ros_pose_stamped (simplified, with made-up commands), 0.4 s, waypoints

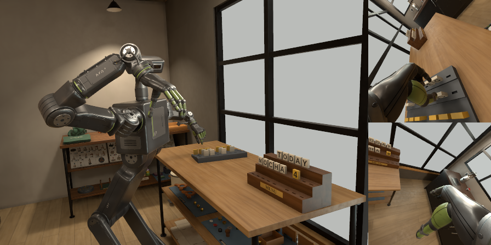R 301 -386 467, 0 0 -100, 100 0 0, 96, tips 15 -12 123, 21 106 124, 4 106 125, -13 107 122, -28 104 102. L 131 640 127, 20 9 -98, -70 71 -8, 19, tips 15 -23 124, 15 -71 126, 7 -44 74, -10 -40 66, -21 -39 60. Base. Camera 634 -1198 566, -32 94 -15, 95 31 -6
right_pose: {position: {x: 0.3010, y: -0.3862, z: 0.4667}, orientation: {x: 0.707, y: 0.707, z: 0.001, w: 0.000}}
right_gripper: {position: 0.0960}
right_thumb: {thumb_x: 0.0150, thumb_y: -0.0121, thumb_z: 0.1231}
right_index: {index_x: 0.0211, index_y: 0.1057, index_z: 0.1242}
right_middle: {middle_x: 0.0039, middle_y: 0.1063, middle_z: 0.1253}
right_ring: {ring_x: -0.0125, ring_y: 0.1067, ring_z: 0.1216}
right_little: {little_x: -0.0282, little_y: 0.1044, little_z: 0.1022}
left_pose: {position: {x: 0.1310, y: 0.6395, z: 0.1268}, orientation: {x: -0.379, y: 0.919, z: 0.002, w: 0.112}}
left_gripper: {position: 0.0190}
left_thumb: {thumb_x: 0.0150, thumb_y: -0.0231, thumb_z: 0.1241}
left_index: {index_x: 0.0155, index_y: -0.0705, index_z: 0.1255}
left_middle: {middle_x: 0.0066, middle_y: -0.0437, middle_z: 0.0736}
left_ring: {ring_x: -0.0099, ring_y: -0.0403, ring_z: 0.0660}
left_little: {little_x: -0.0211, little_y: -0.0393, little_z: 0.0598}
base: {forward: 0.0000, left: 0.0000, turn_left: 0.000}

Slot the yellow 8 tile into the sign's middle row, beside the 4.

right_pose: {position: {x: 0.3010, y: -0.3860, z: 0.4667}, orientation: {x: 0.707, y: 0.707, z: 0.000, w: 0.000}}
right_thumb: {thumb_x: 0.0149, thumb_y: -0.0120, thumb_z: 0.1231}
left_pose: {position: {x: 0.0845, y: 0.6845, z: 0.1012}, orientation: {x: -0.278, y: 0.953, z: -0.005, w: 0.123}}
left_gripper: {position: 0.0186}
left_thumb: {thumb_x: 0.0151, thumb_y: -0.0231, thumb_z: 0.1241}
left_index: {index_x: 0.0151, index_y: -0.0703, index_z: 0.1252}
left_middle: {middle_x: 0.0066, middle_y: -0.0433, middle_z: 0.0732}
left_ring: {ring_x: -0.0099, ring_y: -0.0405, ring_z: 0.0652}
left_little: {little_x: -0.0217, little_y: -0.0392, little_z: 0.0593}
